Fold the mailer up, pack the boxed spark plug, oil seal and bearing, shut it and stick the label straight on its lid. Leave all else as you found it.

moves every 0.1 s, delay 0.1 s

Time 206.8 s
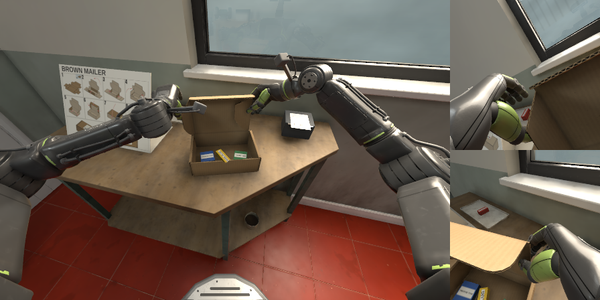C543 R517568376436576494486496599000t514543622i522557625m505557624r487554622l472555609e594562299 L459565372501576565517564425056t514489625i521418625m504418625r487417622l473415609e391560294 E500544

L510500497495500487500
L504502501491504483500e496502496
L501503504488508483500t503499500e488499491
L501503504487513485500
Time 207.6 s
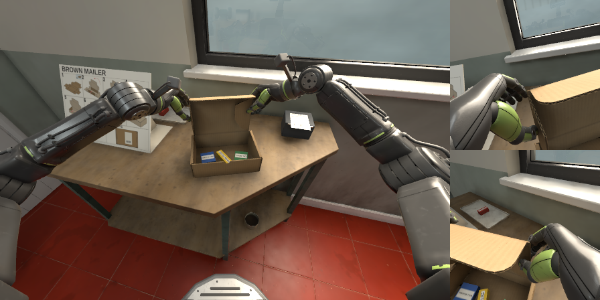C543 R517568376436576493486496599000t513543622i522557625m505557624r487554622l472555609e594562299 L465568373545582535512534407054t513487624i521418625m504418625r487417622l473415609e387561290 E500544

L507502502493515492500t502494500i500503500m500501500
L507502501493513494500t502485498i500508499m500504499r500505500l500505500
L507502501494510495500t503473495i500514498m500507499
L507501501495507495500t504469492i500516497m500509498r500505500l500505500
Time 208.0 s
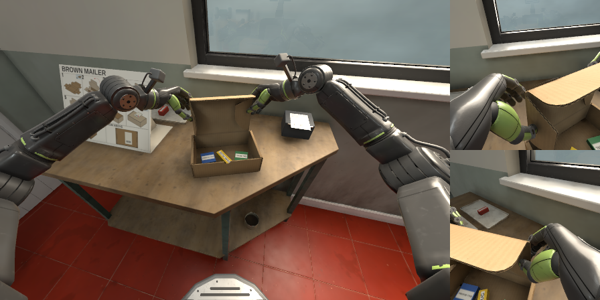C543 R517568376436576494486496599000t513544622i522557625m505557624r487554622l472555609e594562299 L467569374559579515494523403045t512482624i521423625m504421625r487421622l473420609e387562290 E500544

L506500500496504497500t506469491i500516497m500511498r500504500
L504499500497502498500t505485496i500508499m500507499r500506500l500506500
L504500500497501499500t503498501i500505500m500505501r500508500l500508500
L504500499497500499500t501502502r500508500l500508500
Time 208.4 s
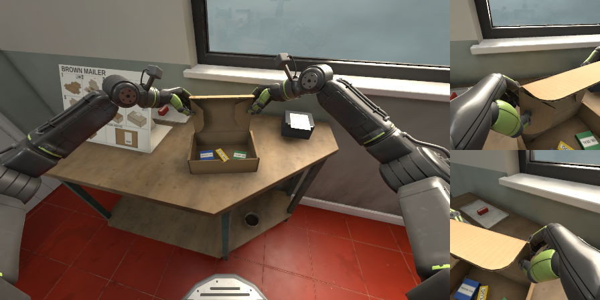C543 R517568376436576494486496599000t514543622i522558625m505557624r487554622l472555609e594562298 L469570374563577507489518402012t514460620i521435623m504431623r487427622l473425609e389562291 E500544

L505500499497500499500r500506500
L505501500497500500500t501496499i500505499m500503499r500505500l500505500
L505502500497500500500t503490497i500507499m500504499
L505502500498499500500t503486495i500508498m500505499
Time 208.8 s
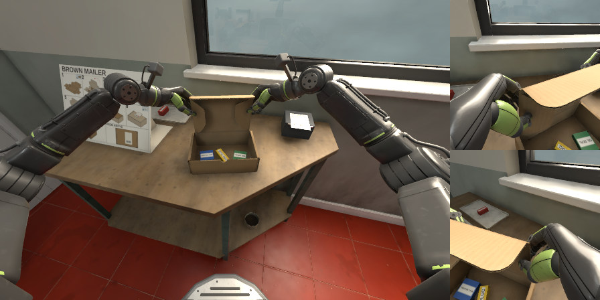C543 R517568376436576494486496599000t514543622i522557625m505557624r487554622l472555609e594562298 L470570374564577504489514402012t513463621i521437624m504434624r487435622l473433609e390562292 E500544

L505501501t504481492i500510497m500505499
L504501501498499501500t504480491i500513496m500506498r500501500l500501500
L504500501497499500500t503481492i500513496m500505499r500503500l500503500
L504499500496499500500t503481492i499513496m500505499r500504500l500504500
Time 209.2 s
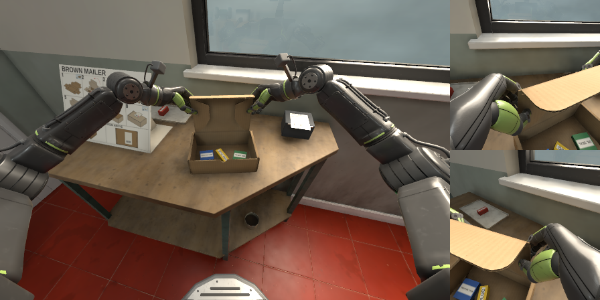C543 R517568377436576494486496599000t514543622i522558625m505557624r487554622l472555609e594562298 L470570375564576503491511401001t514457620i521441623m504441622r488437622l473435609e391562293 E500544

L504499500495499500500t503480490i499515495m500504499r500504500l500504500
L504499500494499500500t504478489i499517494m501506499r500504500l500504500
Lt504476487i500517493m501506498
L503500498498500501500t505475487i500518493m501506498r500502500
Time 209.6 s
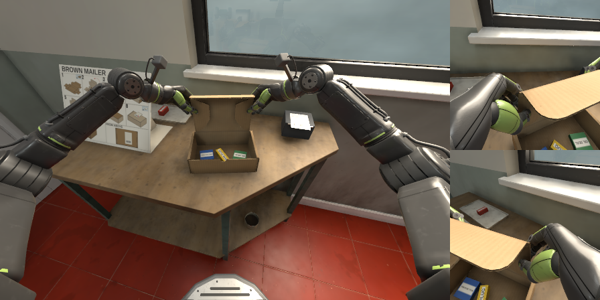C543 R517568377436576494486496599000t514543622i522558625m505556624r487554622l472555609e594562298 L471570376565576499493504400000t513457620i520442624m504442623r487442622l473440609e393561295 E500544

Lt505473485i499518492m500507497r500502500l500502500
Lt505472484i498519492
hold
hold
R498502490505499500500 L503502490505500501500i500520492m501509497r500501500l500501500
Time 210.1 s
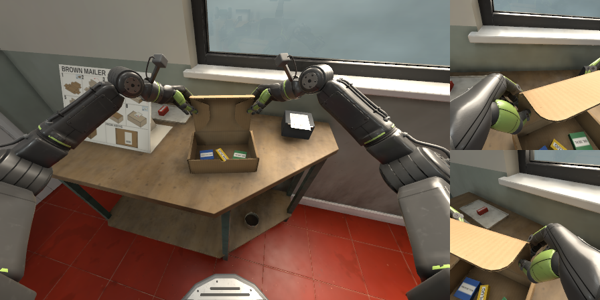C543 R517568377436576494486496599000t514543622i522557625m505556624r487554622l472555609e594562298 L471570376565576498493503400000t513456621i520442624m504442623r487444622l473442609e393560295 E500544

R498504482511499500500t503528485m500488493r501499500e519507486 L503504482511500501500e484505485
R498506477513499500500 L504506477513501501500
R498508478512499500500 L504508477512501501500
R498510479512499500500 L504510478512501500500
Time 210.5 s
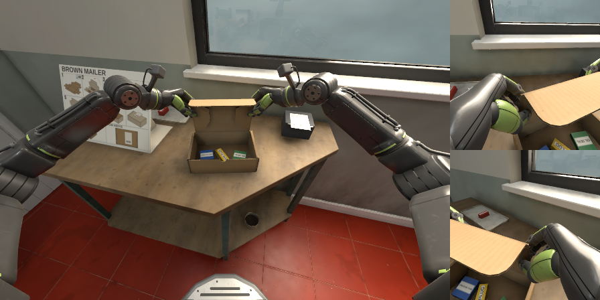C543 R517569371436577504486483598000t514543622i522557625m506557623r488554622l472555609e601565293 L471571371564576509493517402000t514457621i522443624m505443624r487444622l473443609e387562290 E500544

R498510481512499500500i498482492r500495498 L504510480511501500500t504470484r501506497
R498508487507499500500 L504508487507501501500
Rt504530483 L504505494
Lt505469482i498516493r501505498
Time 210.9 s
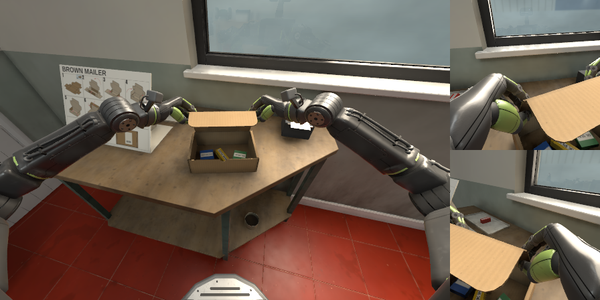C543 R517572365436575516486467593000t512542622i520556624m506556623r487554622l472555609e607569287 L471573365564574521493533406000t513458622i522444624m505443624r487444622l473443609e382566284 E500544

hold
Rt504524488i501487494m499491495r501496498 Lt504476488i498512495m500507497r500504499
Rt501509497i500496499m500497499r500499500 Lt501491497i498504498m500502499r500501500
R499503499t500499500i500501500m500501500r500501500l500501500 L503502498499500500500t500501500i499499500m500499500r500499500l500499500
R500503499t500497500i499503500m501503500r500504500l500504500 Lt500503500i500497500m500497500r500496500l500496500
R501503499t500495500i499505500m501505500r500505500l500506500 L501502499t500505500i501495500m500495500r500495500l500494500
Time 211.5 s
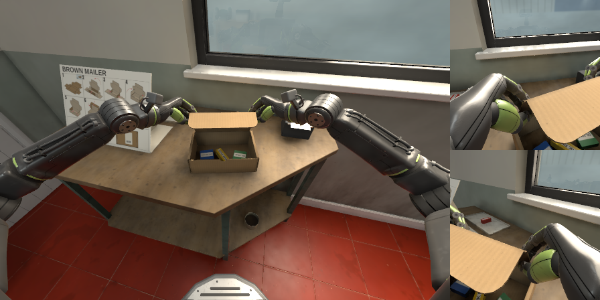C543 R517572365436575516485467593002t512540623i520556625m506557623r487554622l472556609e607569287 L471573364564574521493533406001t513459622i522443624m505442624r487444622l473443609e382566284 E500544

R504501500t501480500i499518500m500519501r500519500l500520500 L498501499t501520501i501481501m500481501r500484500l498483500
R508499501t503486501i500511500m499513502r500510500l501508500 L493499499t503526501i499476501m499481501r499476499l500482500
R515495502t503478500i501522499m499522501r501516500l500515500 L486496499t503524501i498476500m499483501r500483499l500485500
R521492503t502486501i502520499m499512501r501512500l501512499 L480491499t501509500i497488499m499496500r500492500l501492499
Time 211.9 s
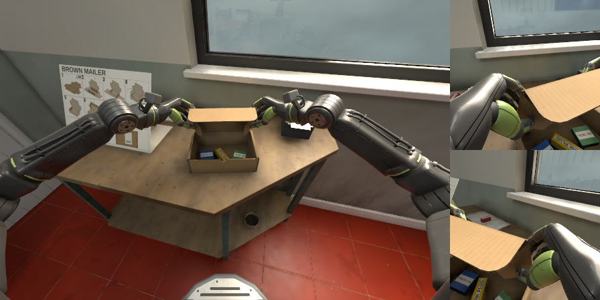C543 R519573365436575515485468594032t513525623i519572625m506572624r487569622l472570610e607569286 L470574364564574520493532406035t514476624i523426625m505426625r487429622l472428610e381566282 E500544

R524490505i502516499m499507500r501512500 L476486498t500499500i499502500r501500500
R526491508501499500500t500495501i501502501m499501501r500509500l500509500 L475482497500500501500t500501500i500503500m500498500r500496500l500494500
R523495511502495498500t500493500i500500501m499505500r500510500l500507500 L479477497501499504500i500502501r500496500
R518500515504490495500 L486471496502498507500
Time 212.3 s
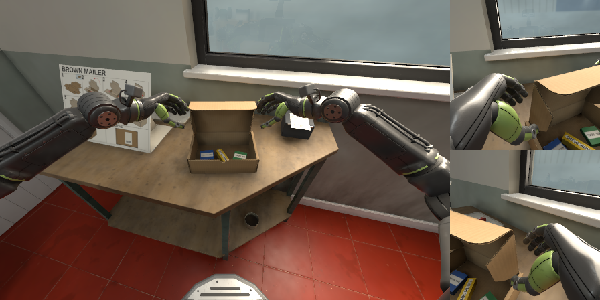C543 R529570368436575515485468593060t515511624i521589624m505583625r488581622l473583609e611567283 L460568364563575520493532406050t515486624i521418625m504422625r488421621l473419609e377563278 E500544

R512507518505485493500i500501500l501503500 L495464496504497510500m500498500l500499500e501479505
R508512520507482492500 L501460496504496512500
R504515519508481491500 L506461496504495513500
R501516516507483491500l499502499 L511464497504496513500
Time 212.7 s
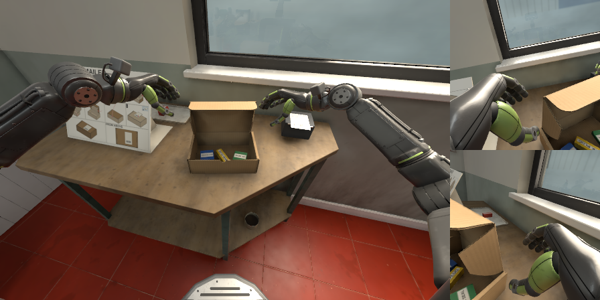C543 R535572375440580509463463586068t515506624i521588625m504588625r488589622l473589609e606568288 L456554363552581527492536407056t515489624i521417626m504418625r487417622l473415609e377554279 E500544

R498517511506486493500 L518469498503497513500
R494519507505490495500 L526476498502498513500
R490521502503494497500l501499501 L535484499501499512500
R487522499502497498500 L543490500500499511500
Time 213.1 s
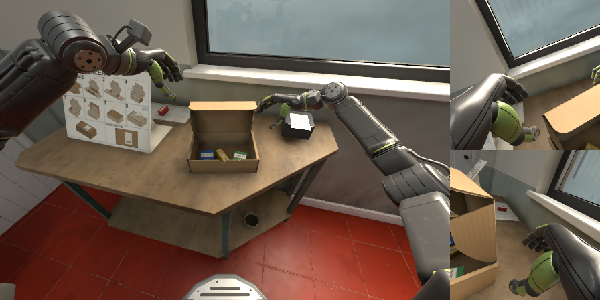C543 R534580381447585504443461572068t515505624i521588625m504588625r488589622l472590608e597570295 L463542362534588533490538408056t515489624i521417626m504418625r487417622l473415609e386545289 E500544

R487522497l501498501 L546495501500500510500e541479527
R486521495l500501500 L547498502500500509500e542479523
R486518494500500500500 L547501504499500508500
R488515494 L547504506499501507500
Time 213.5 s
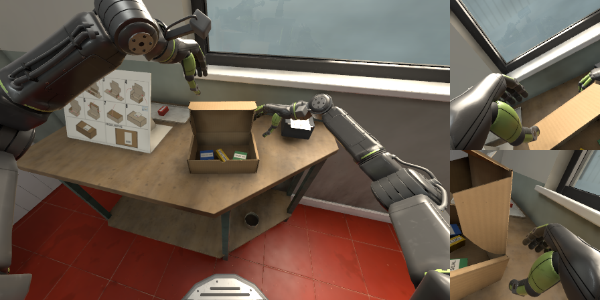C543 R528590380449586504440461570068t515505624i521588625m504588625r488589622l473589609e594575294 L481539363520593532485535408056t515489624i521417626m504418625r487417622l473415609e402536300 E500544

R490512495 L546507508499501506500
R491511495e500503498 L545509510499501505500
R492510494 L544510510499501505500
R492508495 L541510509499501505500
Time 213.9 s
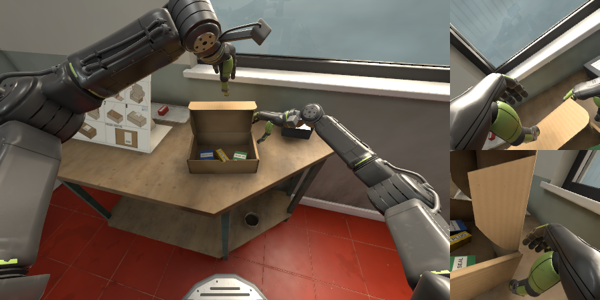C543 R524597378449586503440461570068t515505624i521588625m504588625r488589622l473590609e594578293 L501543367511595530480531407056t515489624i521417626m504418625r487417622l473415609e422532307 E500544

R495505496 L525506505
R497501498
hold
R498498499
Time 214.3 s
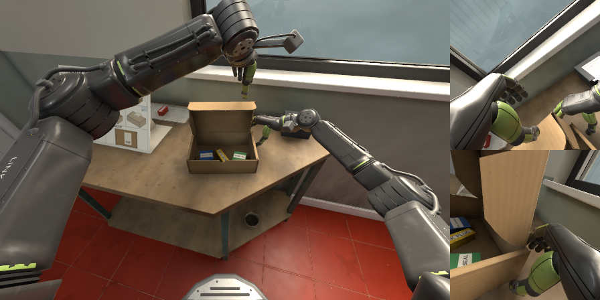C543 R522600377449586504440461570068t515505624i521588625m504588625r488589622l473590609e593580293 L513546370506596528478529407056t515489624i521417626m504418625r487417622l473415609e434531309 E500544

hold
hold
hold
hold
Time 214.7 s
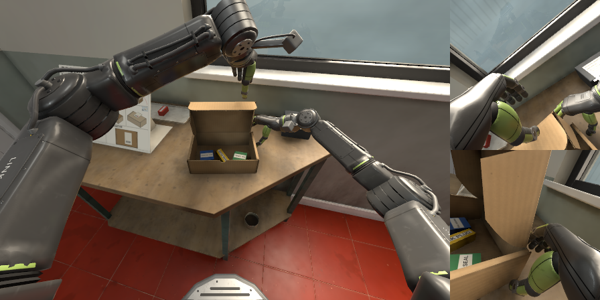C543 R522600377449586504440461570068t515505624i521588625m504588625r488589622l473590609e594580293 L513546370507596529478529407056t515489624i521417626m504418625r487417622l473415609e435531309 E500544

hold
L499499486501496501500t500504501i500496500m500496501r500496500l500496500
L500500473502493502500e500491497
L501499467503492502500m500497500
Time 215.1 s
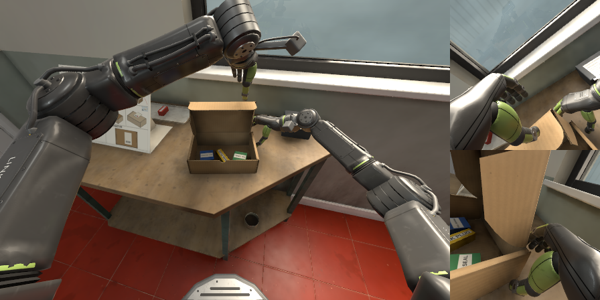C543 R522600377449586503440461570068t515505624i521588625m504588625r488589622l473590609e594580293 L513546366505595530481530406060t515491624i521416626m504416626r487415622l472412609e435531309 E500544

L500499467503491502500t500501500
L500499468503491502500
L500501468502491502500
L501500468502491502500e511481494
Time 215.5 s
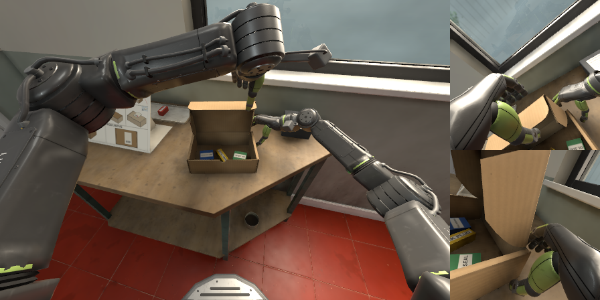C543 R522599377449586504440461570068t515505624i521588625m504588625r488589622l473590609e594580293 L513546353498594535493535406064t515493625i521414626m504414625r487413622l473411609e436526308 E500544

L501500468503492502500e511471489
L500500469503492502500e511472488
L499502471502492501500e512477489
L499504476501494500500e510481490
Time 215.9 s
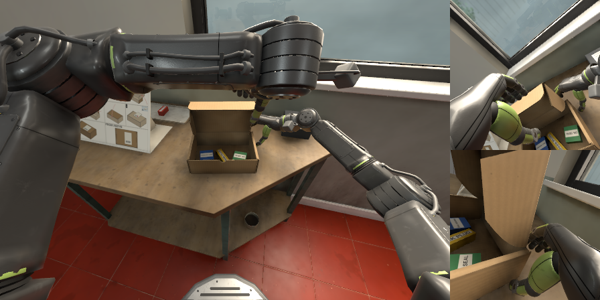C543 R522600377449586504440461570068t515505624i521588625m504588625r488589622l473590609e594580293 L513546340492592538504539408064t515493625i521413626m504414625r487413622l473411609e441517304 E500544

L498508481501495499500e507485491
L497511486501497498500e503488493
L497513490501498497500e500490494
L496516494500500495500e496494496
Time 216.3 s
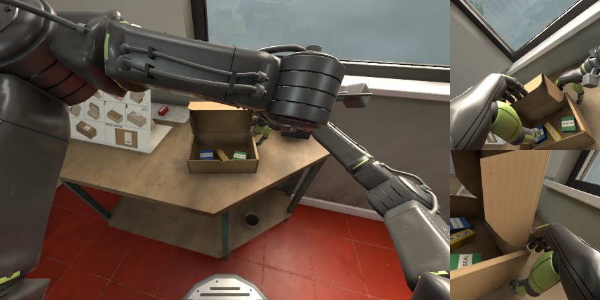C543 R522600377449586504440461570068t515505624i521588625m504588625r488589622l473590609e593580293 L513551332492591540510540409064t515493625i521413626m504414625r487413622l473411609e443510300 E500544

L495520499500502494500e491503502
L493522504500503493500e486512508
L493525508500504492500e482518510
L493526510500505491500
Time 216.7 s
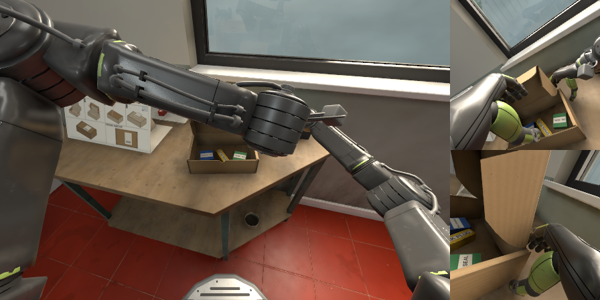C543 R522600377449586504440461570068t515505624i521588625m504588625r488589622l473590609e593580293 L511560333501592540511540409064t515493625i521413626m504414625r487413622l473411609e440511301 E500544

L493527511499505492500e478528512
L494526512498505492500
L495526513498505492500
L496524514496504493500
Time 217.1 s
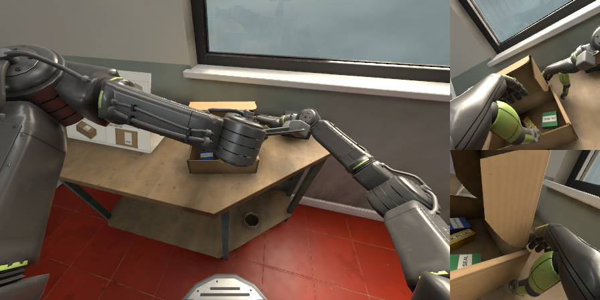C543 R522600377449586504440461570068t515505624i521588625m504588625r488589622l473590609e594580293 L509572338515591538509536407064t515493625i521413626m504414625r487413622l473411609e431521306 E500544

L496523516494503495500
L498522519492503497500
L500521521490503498500
L501520521489503498500e497512502
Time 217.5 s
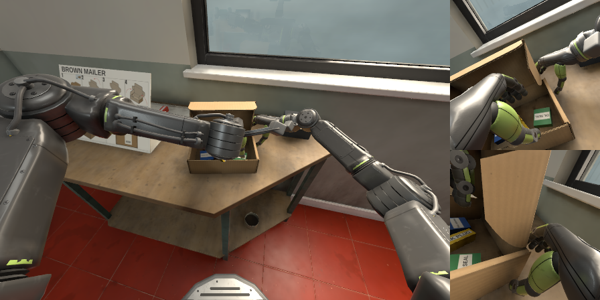C543 R522600377449586504440461570068t515505624i521588625m504588625r488589622l473590609e594580293 L509583346523594527506526404064t515493625i521413626m504414625r487413622l473411609e424531308 E500544

L501519521489502499500
L501518518490503501500
L501519515492504502500
L500519511495505502500
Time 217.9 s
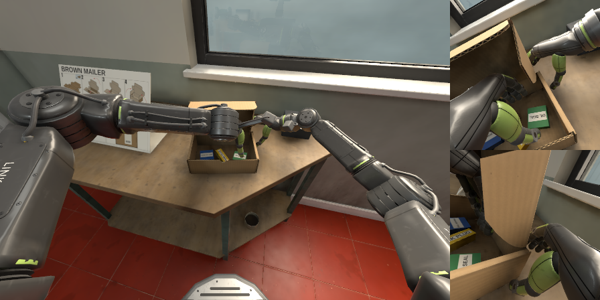C543 R522599377449586504440461570068t515505624i521588625m504588625r488589622l473590609e594580293 L510592354523597510502510401064t515493625i521413626m504414625r487413622l473411609e424536309 E500544

L499520507496506502500
L498520504498506503500
L498520501500507504500e504507502
L499520499501508505500
